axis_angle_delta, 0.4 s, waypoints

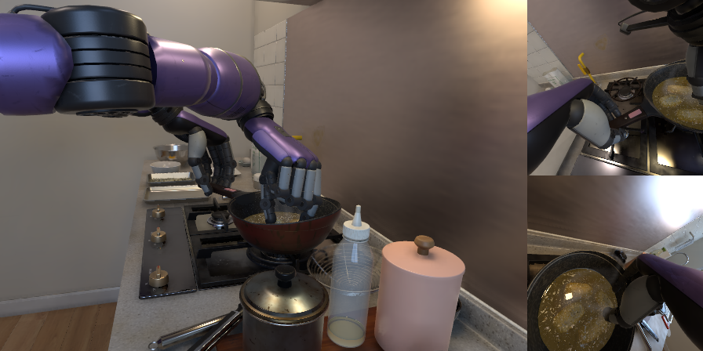R 889 -56 1020, -12 -13 -98, 62 -78 3, 32, tips 26 41 217, 27 123 220, 11 76 130, -17 70 116, -38 68 104. L 765 219 1032, 14 -21 -97, -85 -52 -1, 35, tips 27 -51 218, 36 -113 219, 7 -111 219, -22 -109 213, -48 -111 191. Camera 611 -777 1317, 28 93 -24, 96 -28 3

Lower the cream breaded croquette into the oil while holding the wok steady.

right position: -1.1 -0.6 7.9; rotation: -0.11 0.94 -0.33 0.2; gripper: 3.2; thumb: -0.1 0.1 0.0; index: -0.1 0.0 0.0; middle: 0.0 0.0 0.0; ring: 0.0 0.0 0.0; little: 0.0 0.0 0.0
left position: -0.1 0.0 2.5; rotation: 0.15 0.39 0.91 0.1; gripper: 6.1; thumb: 0.0 1.6 0.0; index: 0.0 -1.6 0.0; middle: 0.0 -1.6 0.0; ring: 0.0 -2.0 0.0; little: 0.1 -2.1 0.0
